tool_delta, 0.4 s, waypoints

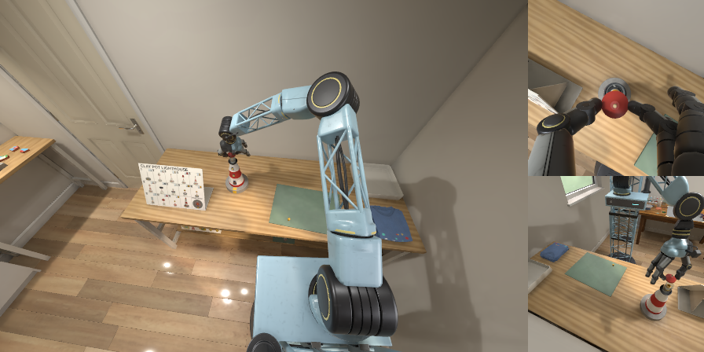R -192 740 768, -13 92 38, 95 0 32, 42, tips 0 -35 176, 30 94 176, 0 30 178, -30 95 176. Camera 1086, 0 78 63, 100 0 0

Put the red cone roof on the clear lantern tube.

R500499504500501500485t500510498i500500500m500487496r500500500
